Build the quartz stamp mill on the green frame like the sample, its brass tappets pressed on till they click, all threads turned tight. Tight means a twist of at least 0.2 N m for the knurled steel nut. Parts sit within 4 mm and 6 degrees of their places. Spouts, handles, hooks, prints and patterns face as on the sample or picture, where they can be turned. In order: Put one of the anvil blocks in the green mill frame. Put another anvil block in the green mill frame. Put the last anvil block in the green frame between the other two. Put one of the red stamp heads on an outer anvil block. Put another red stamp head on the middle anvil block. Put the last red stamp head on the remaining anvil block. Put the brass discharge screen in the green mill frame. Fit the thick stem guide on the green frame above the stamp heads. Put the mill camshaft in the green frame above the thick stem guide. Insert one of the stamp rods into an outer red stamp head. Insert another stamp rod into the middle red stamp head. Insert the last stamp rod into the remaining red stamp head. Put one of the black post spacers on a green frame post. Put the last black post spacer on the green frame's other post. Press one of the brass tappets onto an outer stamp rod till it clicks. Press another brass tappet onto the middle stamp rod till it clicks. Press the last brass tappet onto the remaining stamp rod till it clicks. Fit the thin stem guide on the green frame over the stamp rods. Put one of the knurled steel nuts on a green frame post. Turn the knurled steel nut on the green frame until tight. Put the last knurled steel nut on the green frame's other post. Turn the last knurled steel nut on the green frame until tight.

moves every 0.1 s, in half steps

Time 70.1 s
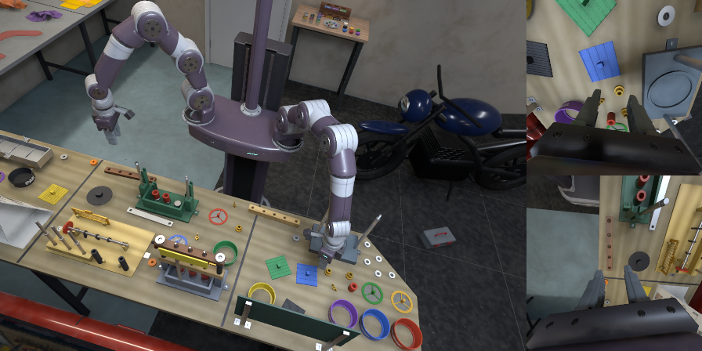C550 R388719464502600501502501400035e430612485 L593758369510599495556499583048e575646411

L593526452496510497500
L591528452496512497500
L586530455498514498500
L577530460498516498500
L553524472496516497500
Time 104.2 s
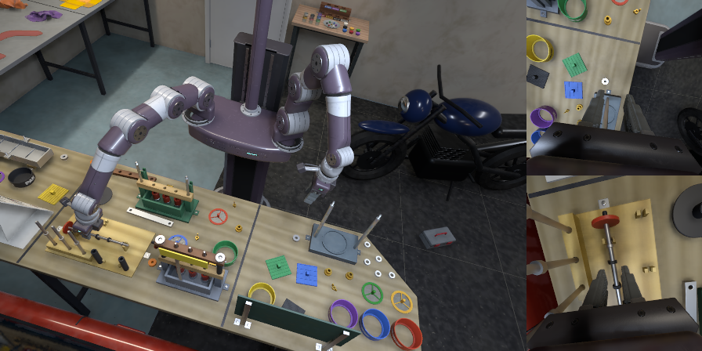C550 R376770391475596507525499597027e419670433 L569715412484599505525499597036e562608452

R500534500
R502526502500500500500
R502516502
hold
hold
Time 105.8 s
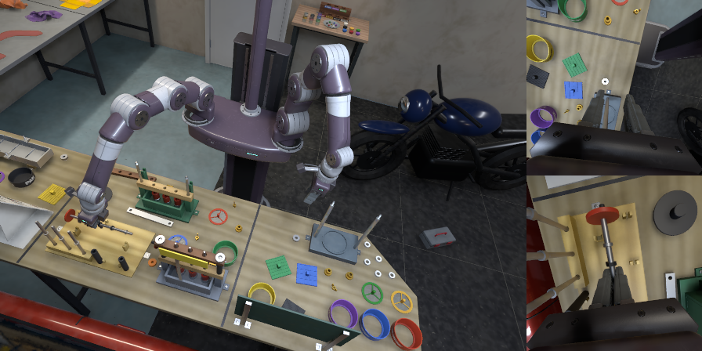C550 R382758397475596507525500597008e421657435 L569715412484599505525499597036e562608452

R558428556502500502500
R559428560
R561430562
R561434562
R563436563502498500500
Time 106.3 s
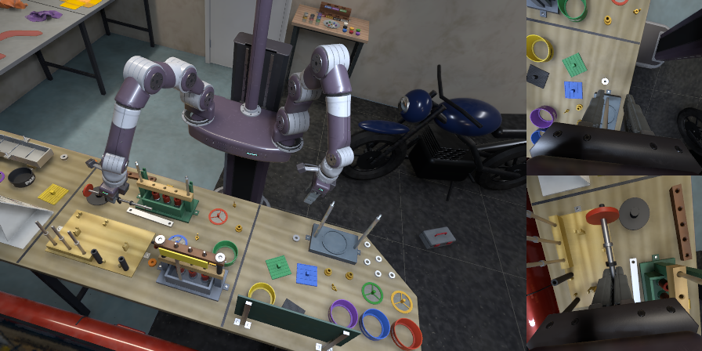C550 R398739413473596507524500597008e432632446 L569715412484599505525499597036e562608452

R565438565e546424552 Le500500502
R565440565502500500500
R564442567
R566444569502500502500
R566448569
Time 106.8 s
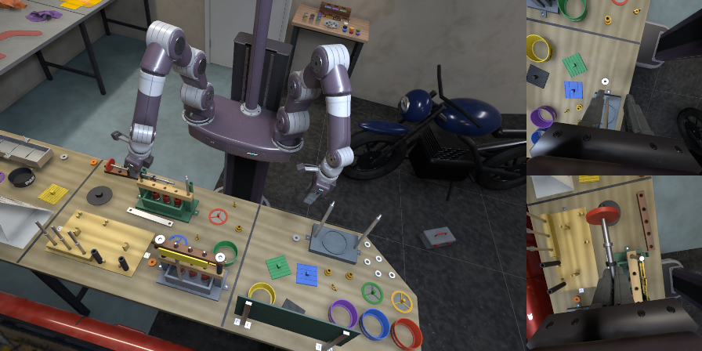C550 R416723430471595507524500597008e446614463 L569715412484599505525499597036e562608452

R562458567502502500500
R557466562
R543482551503502496500
R527502537501500494500
R513530520
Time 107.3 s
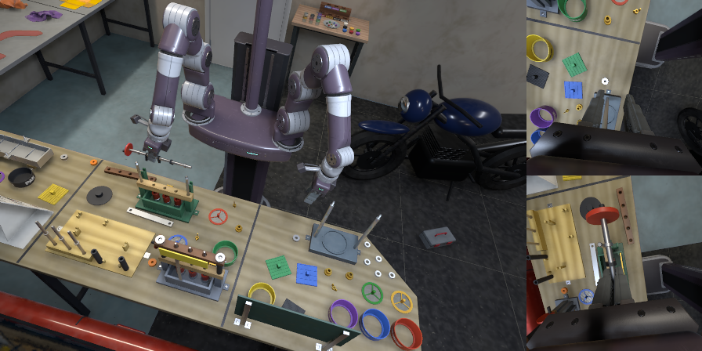C550 R427718443473596507525500597008e455607478 L569715412484599505525499597036e562608452

R506556511499500496500
R501576506
R499582506
R501566504500500500500
R502544502
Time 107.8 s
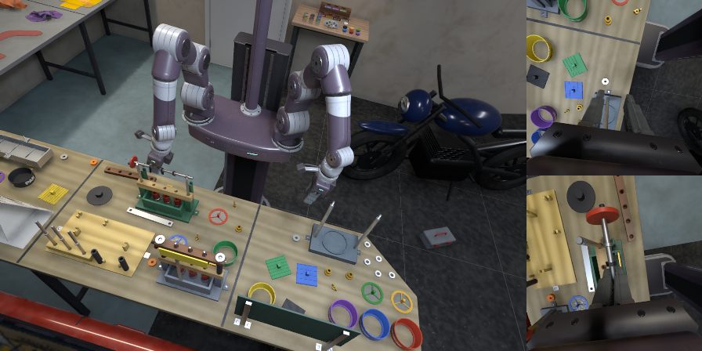C550 R427737445475597507525499597008e450616465 L569715412484599505525499597036e562608452

R502522502
hold
hold
hold
R502510500
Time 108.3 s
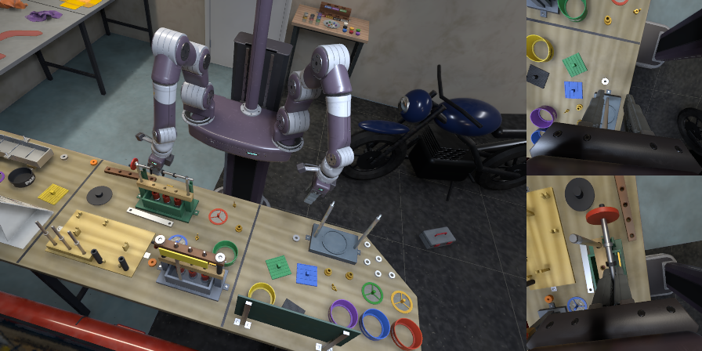C550 R428739445475597507525499597008e449618463 L569715412484599505525499597036e562608452

R502518498500502502500
R502518500
R502518502
R500516502
R500516502
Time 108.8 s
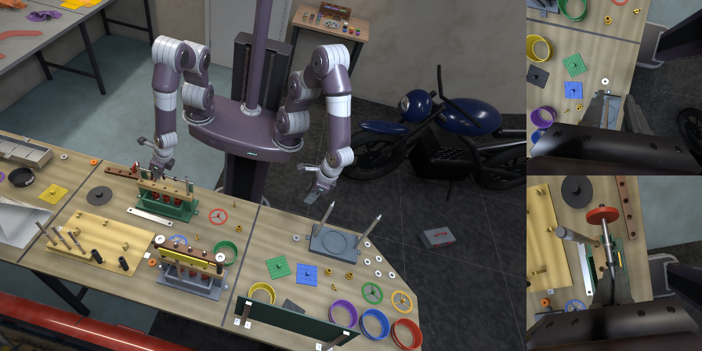C550 R428744444475596507525500597008e449622460 L569715412484599505525499597036e562608452

R500516502
R502514502
hold
hold
hold
R500502502498500500511
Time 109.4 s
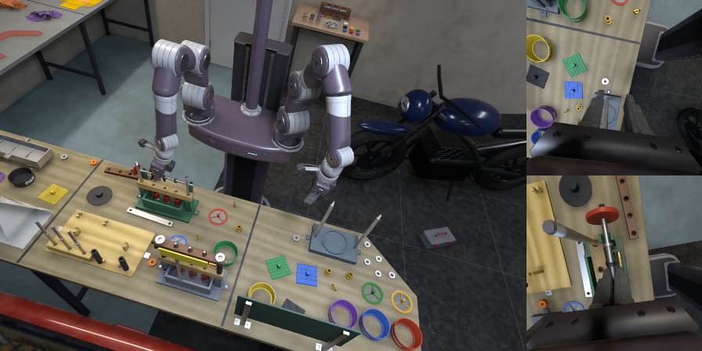C550 R428746444474596507525500597008e449625459 L569715412484599505525499597036e562608452

hold
R499504504500500500500
hold
R500500502
R500482502
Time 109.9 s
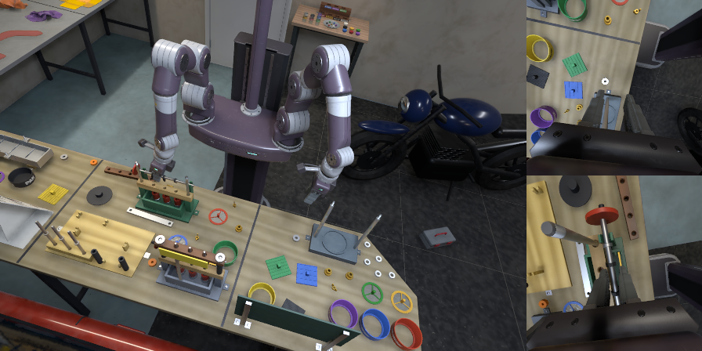C550 R428746444474596507525500597019e449625460 L569715412484599505525499597036e562608452

R500464502
R494464497500500502500
R488472488502498502500
R476476470501496504500
R463478454503494509500
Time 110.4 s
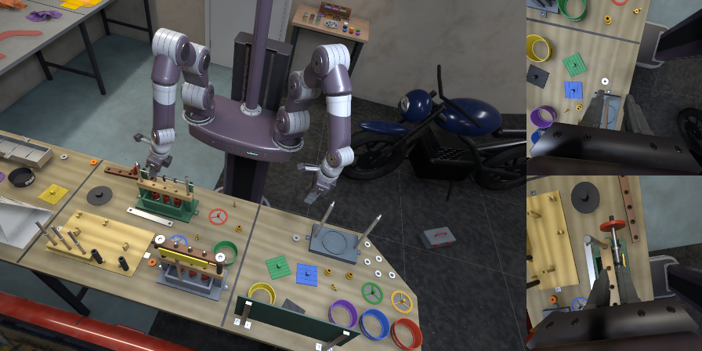C550 R425737441472596507524500597019e449618462 L569715412484599505525499597036e562608452

R453474438502490511500
R447470427502488512500
R442468420502488514500
R444468420502486514500
R442470418500480512500
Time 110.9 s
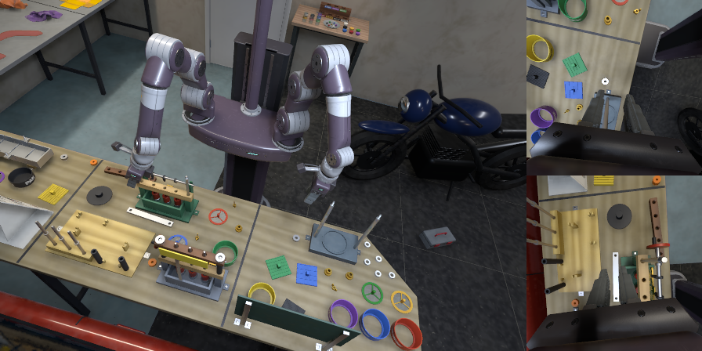C550 R411729420462592506513499599019e446620456 L569715412484599505525499597036e562608452

R440476418498478510500
R438484417498476510500
R436492417498476512500
R436496419498478512500
R434498419498480512509
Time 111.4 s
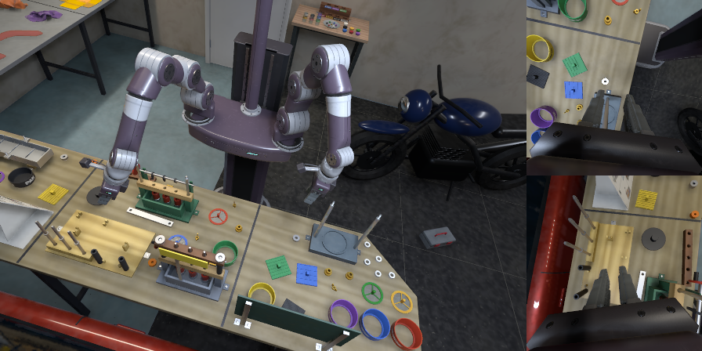C550 R394725397454589497492499600019e440627447 L569715412484599505525500597036e562608452

R434500421496482512500
R434502421496482514500
R439506428496484514500
R446510435496486512500
R461512453497490508500
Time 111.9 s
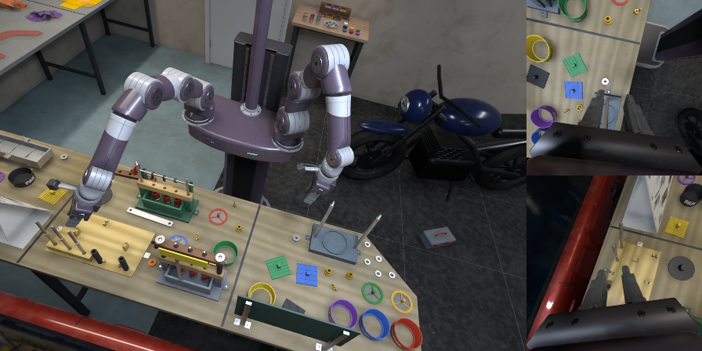C550 R377726376446584489477499597028e432641437 L569715412484599505525500597036e562608452

R474516470495492505500
R488510486
hold
hold
hold
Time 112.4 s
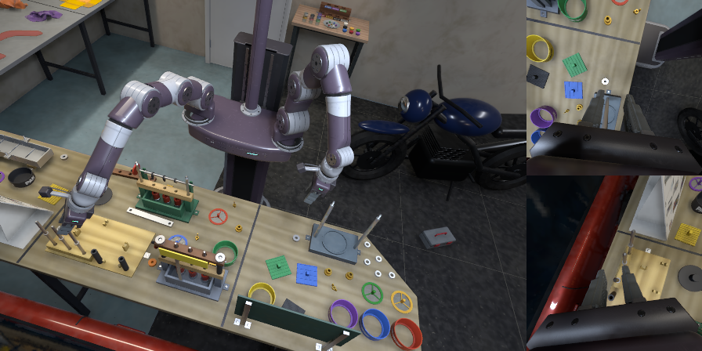C550 R374728372445582485474500597028e431645435 L569715412484599505525499597036e562608452

R502522500
R504540499
R502544498
R500538500
R501528504
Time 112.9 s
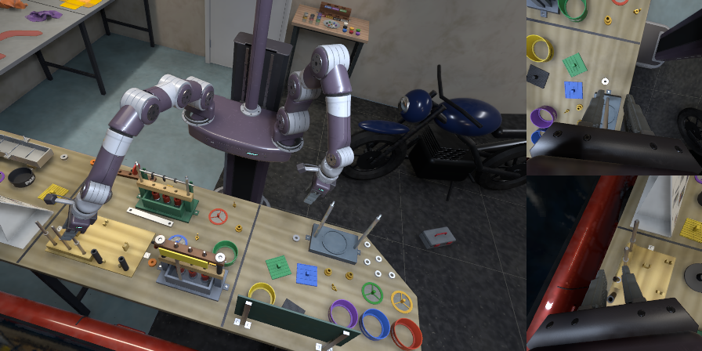C550 R374736372445582485474500597028e430650433 L569715412484599505525499597036e562608452

R501518504
hold
hold
R500502502500500500471
hold
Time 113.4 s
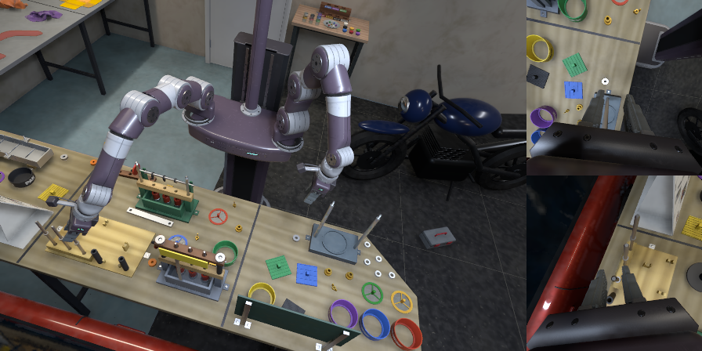C550 R374739372445582485474500597027e430652433 L569715412484599505525499597036e562608452

hold
R502500502
R502496502
R502478502
R502456502
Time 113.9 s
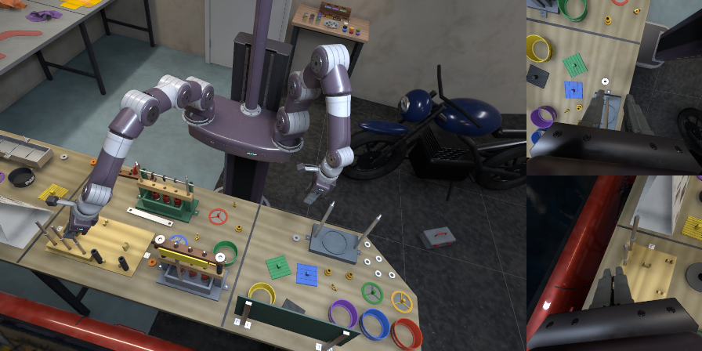C550 R374737372445582485474500597008e430650433 L569715412484599505525499597036e562608452

R505450505
R512454512
R528460529
R546464544
R563464561
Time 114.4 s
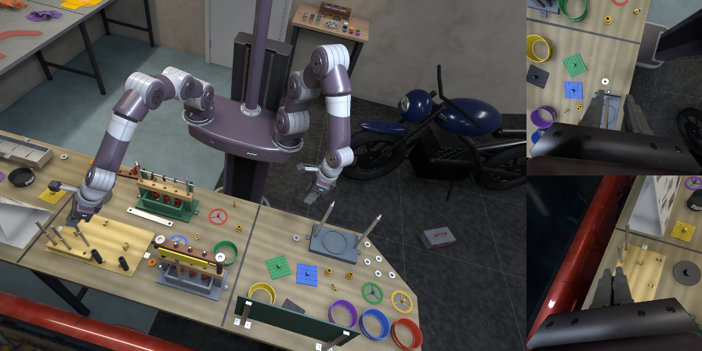C550 R380724377445582485474500596008e435638439 L569715412484599505525499597036e562608452

R574464568
R578466573
R578470573502500500500
R578470573
R578470573
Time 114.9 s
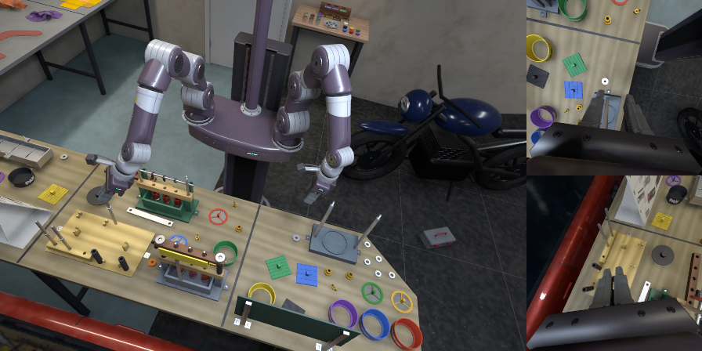C550 R401714396444581484473500596008e448620454 L569715412484599505525499597036e562608452

R578474571
R580476569
R582480568
R582484568
R584488568
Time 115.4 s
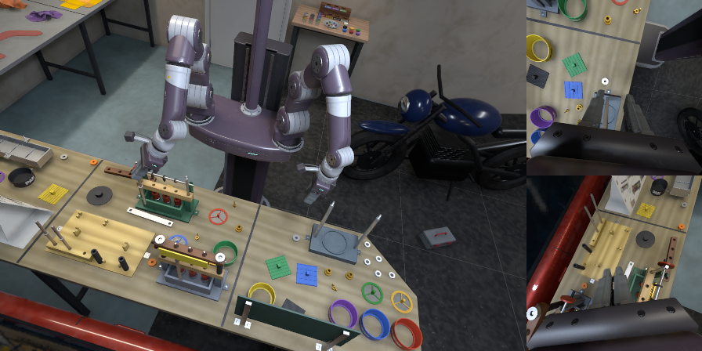C550 R423707415444581484473500596008e459610472 L569715412484599505525499597036e562608452

R585492566
R579496563
R572502558
R552510543
R532514527
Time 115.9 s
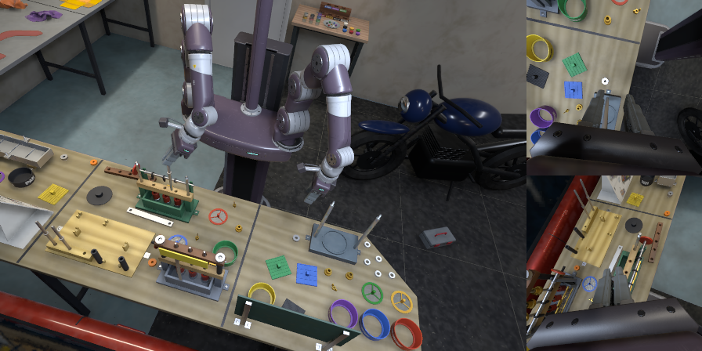C550 R443706431444581484473500596008e465607483 L569715412484599505525499597036e562608452

R514510512
R503506505
hold
hold
R498512502500500498500
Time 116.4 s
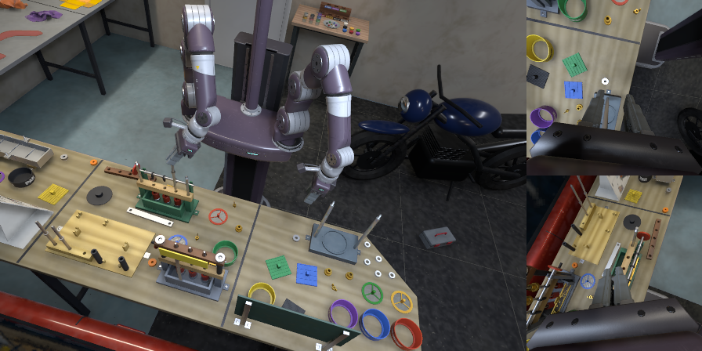C550 R445707432444582485473500596008e465607483 L569715412484599505525499597036e562608452

R497522504
R497524504
R500526502
R500538502
R500548502
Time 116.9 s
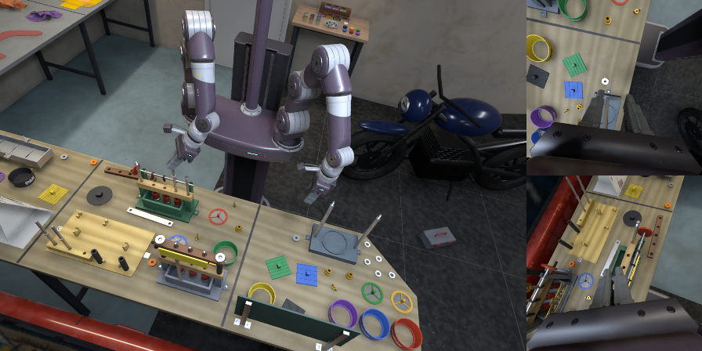C550 R445715432445582485474500596008e467610477 L569715412484599505525499597036e562608452

R500550502
R500548502
R500538502500500498500
R500526502
R498520502
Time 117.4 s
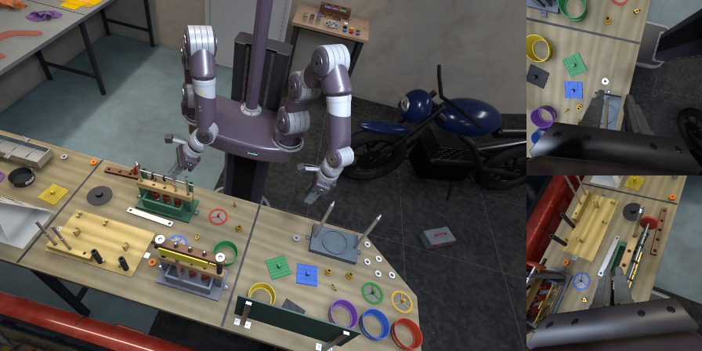C550 R445725432445582485474500596008e469615469 L569715412484599505525499597036e562608452

R496528501500500498500
R494536501501500496500
R492538499
hold
R494528501
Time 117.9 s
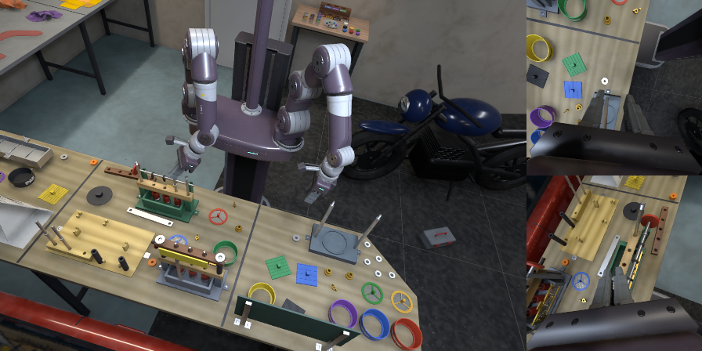C550 R445727432444582485474500596008e470617467 L569715413483598505525500597036e562608452

hold
hold
R496518501
R498512502
R498508502500500498500
R500506502500500498511
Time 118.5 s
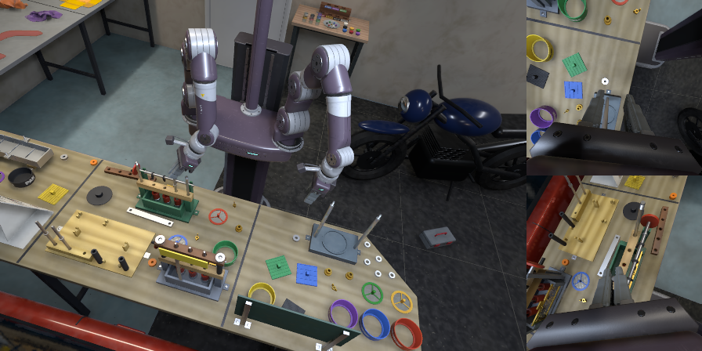C550 R445727432444582485474500596008e470617468 L569715412484599505525499597036e562608452

hold
R498504502
hold
R500498502
R500480502
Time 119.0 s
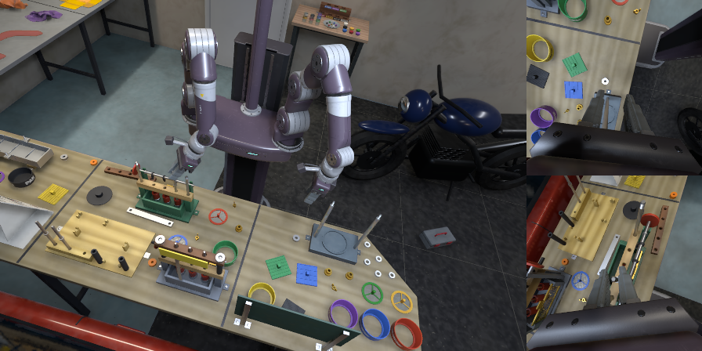C550 R445727432445582485474500596019e469616468 L569715412484599505525499597036e562608452

R498462502
R494464501
R488474496
R474488484
R456500473
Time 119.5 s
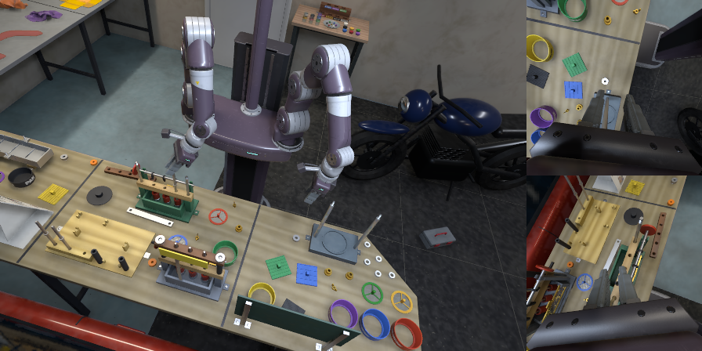C550 R442718430445582485474500596019e466612474 L569715412483599505525500597036e562608452

R436506459
R421508449
R414508444
R414508444
R412508444
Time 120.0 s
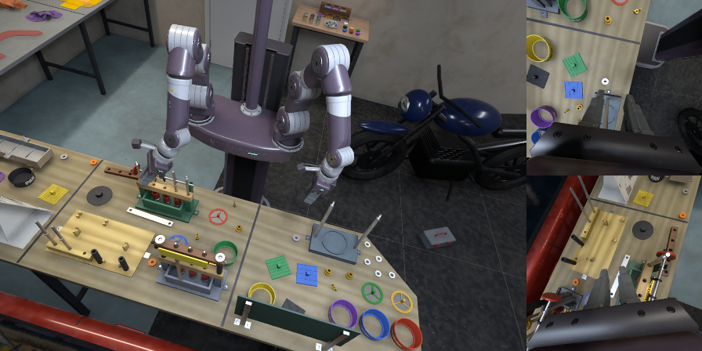C550 R421720417446583486474500597019e457615464 L569715412483599505525500597036e562608452

R412508442
R412508442
R410506441
R414506442
R414508442
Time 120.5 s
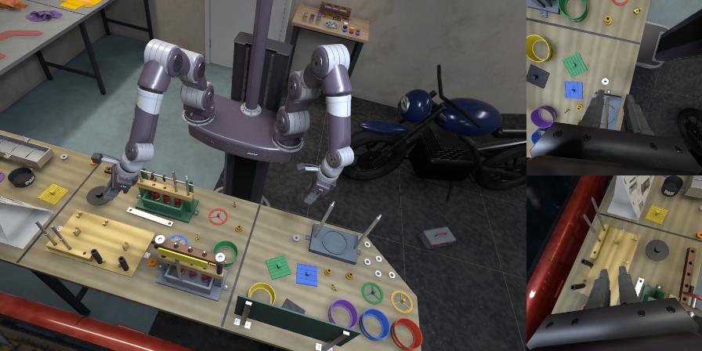C550 R397722400446583486474499597019e444623452 L569715412484599505525500597036e562608452

R412508444
R412506444498500502510
R412508442
R414510444
R419512447
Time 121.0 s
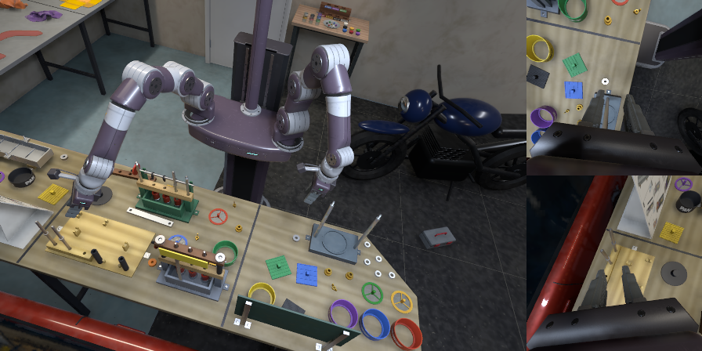C550 R373724384446583486474500597029e431636442 L569715412484599505525500597036e562608452

R425516452
R447518465
R469520479
R485512490
hold
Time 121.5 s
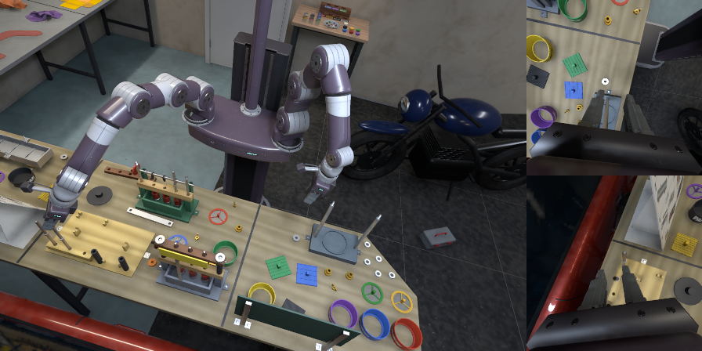C550 R361728376446583486474500597029e423648437 L569715412484599505525499597036e562608452

hold
hold
R502522498500498502500
R502540498499498504500
R500544500
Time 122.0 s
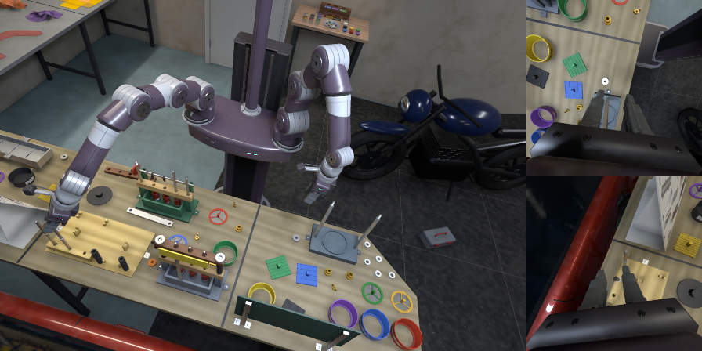C550 R361733375445582485473500596029e423651436 L569715412484599505525499597036e562608452

R500536500
R502526502
R502516502
R502508502
hold
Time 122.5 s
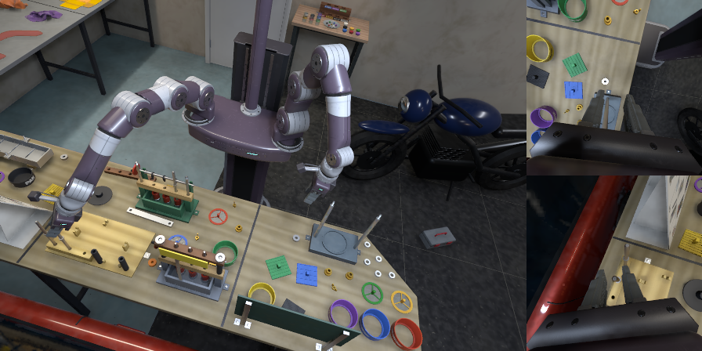C550 R361739375444582485473500596029e423655435 L569715412484599505525499597036e562608452

hold
R500500502500500500471
hold
hold
hold
R502498500
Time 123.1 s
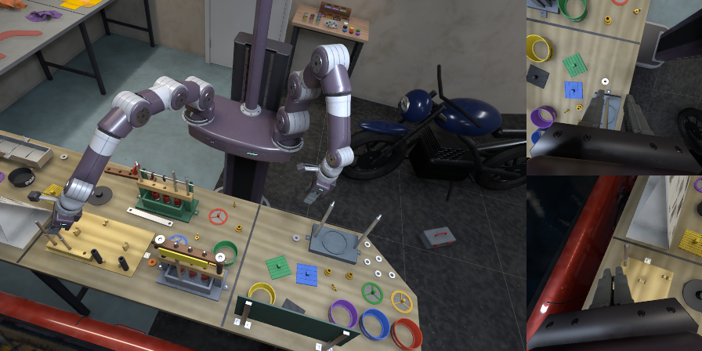C550 R361739375445582485473500596008e422655435 L569715412484599505525499597036e562608452

R502478500
R502456502
R507450507
R514454514
R530460529
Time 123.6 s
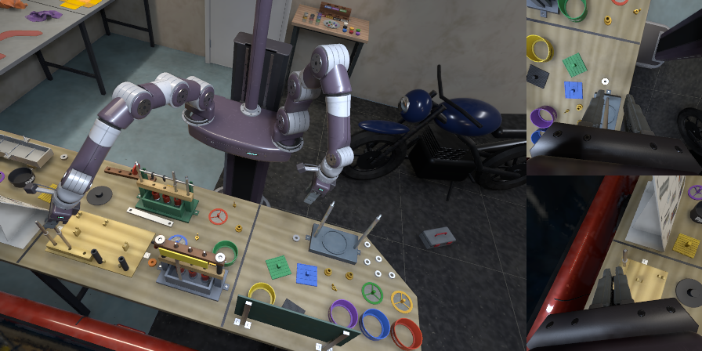C550 R362729376445582485473500596008e424647437 L569715412484599505525499597036e562608452

R550464544
R566464559
R576464571
R580466573
R579470575
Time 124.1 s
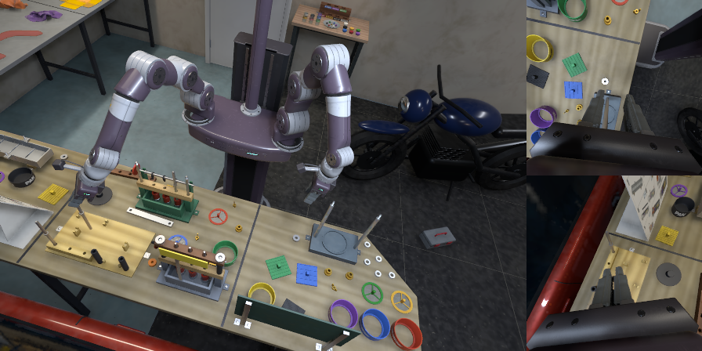C550 R380718392444581484473500596008e436627449 L569715412484599505525499597036e562608452

R580472573
R582472572
R584472572
R584476572
R584482570
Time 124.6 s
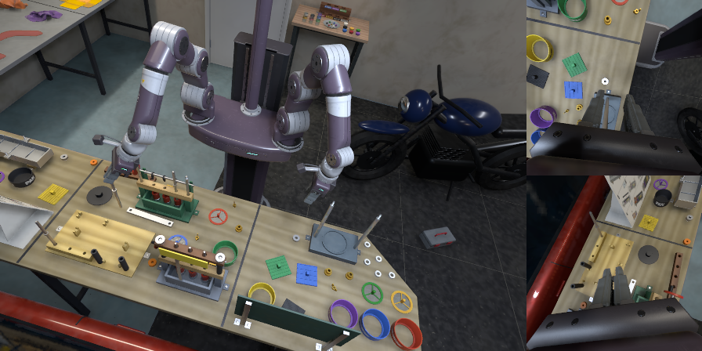C550 R402710411444581484473500596008e450613466 L569715412484599505525499597036e562608452

R586484568
R588488569
R586492568
R583496566
R572502556
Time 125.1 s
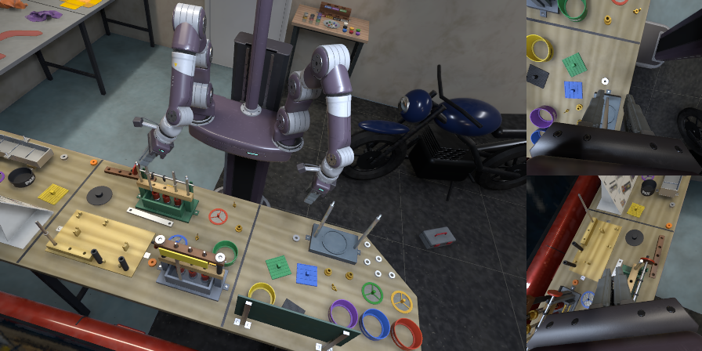C550 R426706429444581484473500596008e460607484 L569715412484599505525499597036e562608452

R552510541
R530516525
R514512514
R503506505
hold
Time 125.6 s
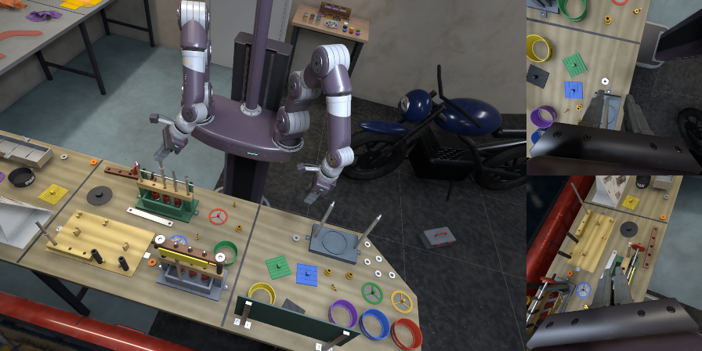C550 R434708436444581485473500596008e462607487 L569715412484599505525499597036e562608452

hold
R500510500
R498520498498500500500
R498526498
R500528500e502504474 Le500500502
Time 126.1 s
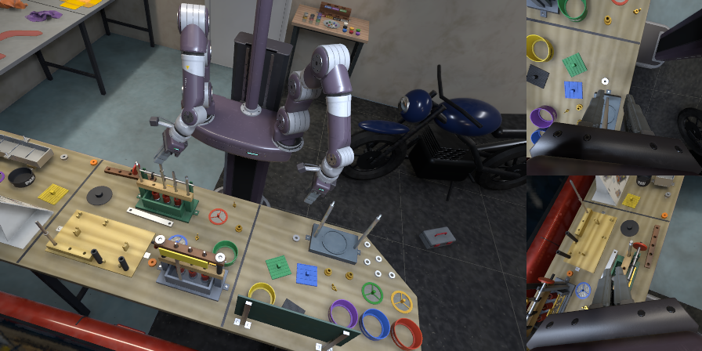C550 R434711435444581484473501596008e462608484 L569715412484599505525499597036e562608452

R500538500
R500548500
R500550502
R502546502
R500536502500500498500
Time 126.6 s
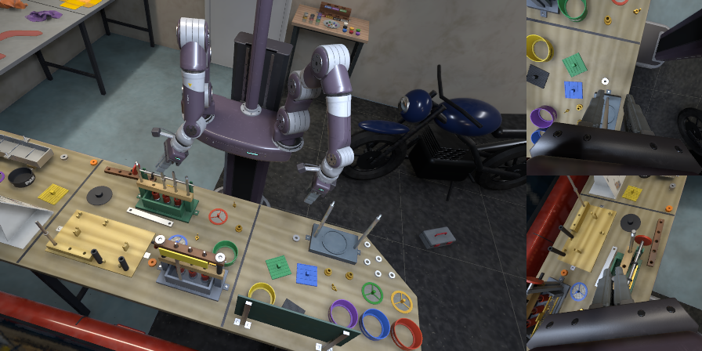C550 R434723435444581484473501596008e463614473 L569715412484599505525499597036e562608452

R498524502
R498520502500500498500
R498526502
R496530501
R494528501
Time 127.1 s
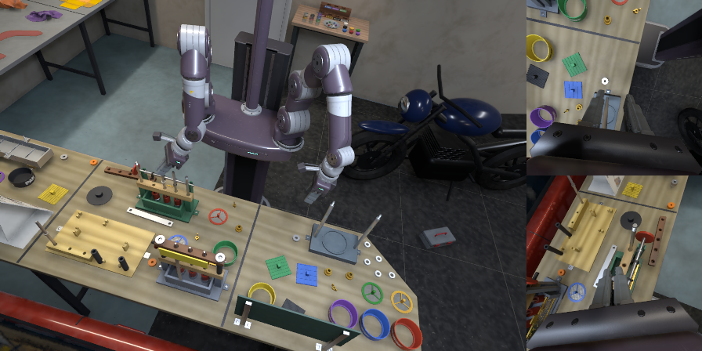C550 R434726435444581484473501596008e464616470 L569715412483598505525500597036e562608452

R496528501
hold
hold
hold
R496518501
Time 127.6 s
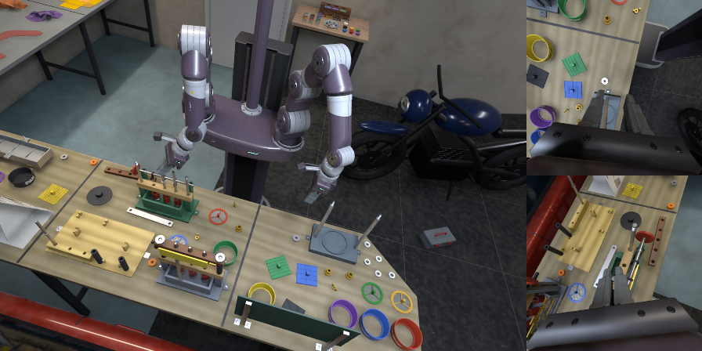C550 R434726435443581484473501596008e464617470 L569715413483598505525500597036e562608452

R498510502
R500506502
R500506502500500498511
R500504502
hold
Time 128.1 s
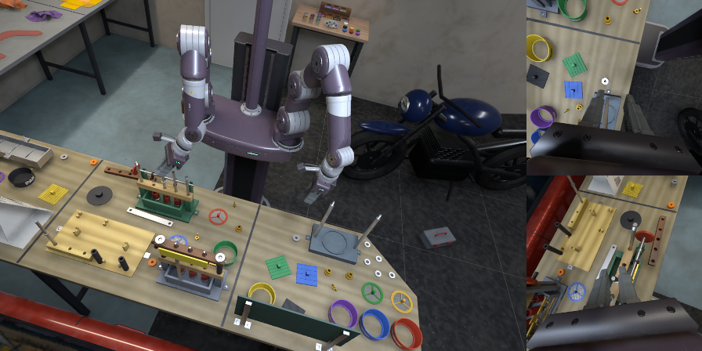C550 R434727435444581484473500596019e464616470 L569715412484599505525499597036e562608452

hold
R500498502
R500480502
R500464502
R494464501
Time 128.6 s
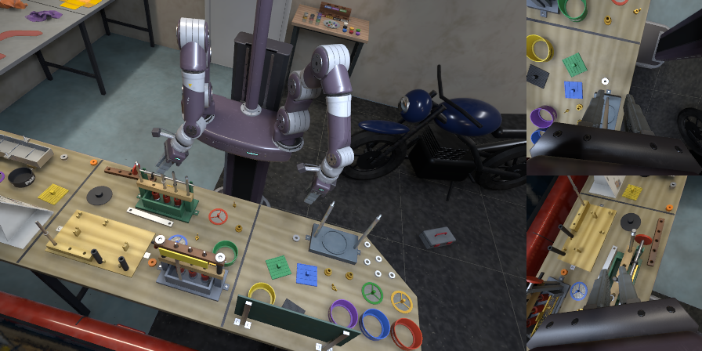C550 R434721435444582484473501596019e463613474 L569715412484599505525499597036e562608452

R486470496
R470484485
R452496472
R434502459
R419502451
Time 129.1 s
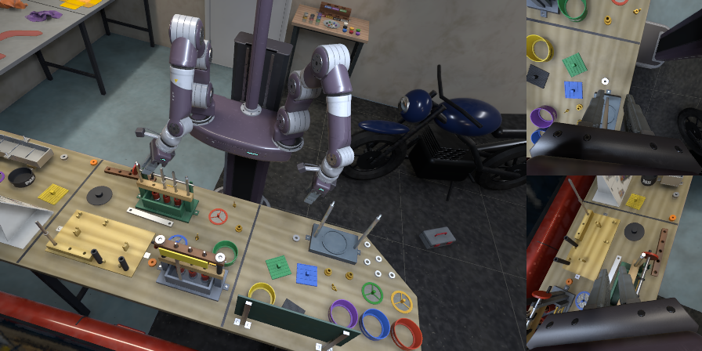C550 R421718427445582485474500596019e459612473 L569715412483599505525500597036e562608452

R411504447500500500500
R409506447500500498500
R409506445
R412506444498500500500
R412508444
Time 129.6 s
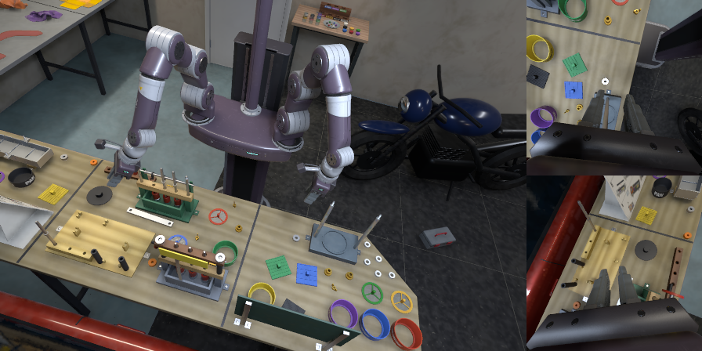C550 R397719412447583485474500597019e446617462 L569715412483599505525500597036e562608452

R410510441
R410510441
R410510441
R412510442
R412510442497500504510
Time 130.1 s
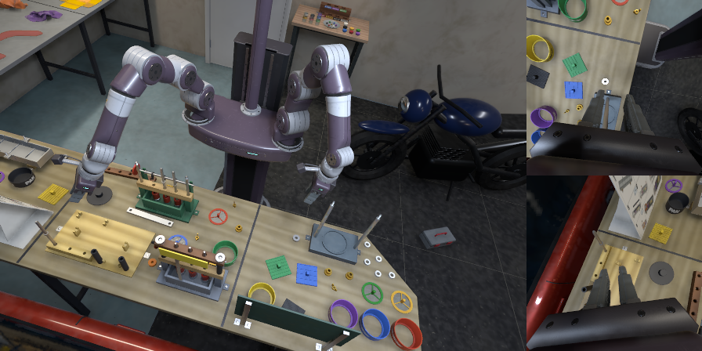C550 R375721397447584486474500597019e432627450 L569715412484599505525500597036e562608452

R410512441
R412514442
R419516447
R427518452499498504500
R445520463
